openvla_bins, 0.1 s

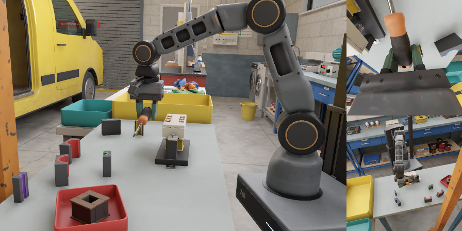R -81 -5 952, -3 95 30, -99 -6 10, 33. Base. Camera 298, 4 -97 -22

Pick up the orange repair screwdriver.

132 115 136 141 129 126 0 128 128 128
